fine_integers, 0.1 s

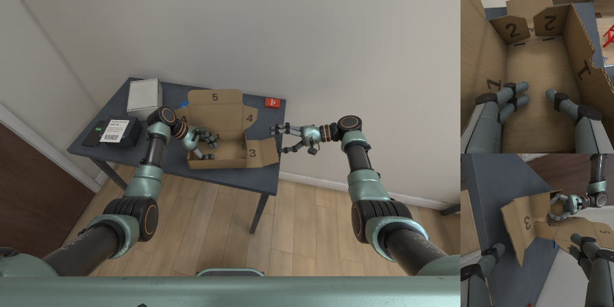R 591 -183 855, 14 89 -43, 7 42 90, 105, tips 0 -61 145, 12 61 147, -12 60 147. L 586 72 802, 4 -62 -78, -98 12 -15, 26, tips 0 22 145, 12 -22 146, -12 -20 146. Base. Head 0 55. Camera 121 -1 1445, 57 0 -82, 0 -100 0
59136,-18305,85518,2011,25819,16301,10466,0,-6133,14534,1151,6052,14660,-1152,6035,14694,58592,7215,80233,17006,-20236,7443,2588,0,2218,14499,1151,-2165,14642,-1152,-1996,14582,0,0,0,-13,9599

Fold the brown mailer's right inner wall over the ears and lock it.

59292,-16811,85144,2034,25603,16677,10509,0,-6157,14528,1151,6081,14689,-1152,6067,14688,58275,7226,78645,17051,-20177,7205,4060,0,3081,14747,1152,-2202,14652,-1151,-3084,14981,-5,-16,2,-3,9601
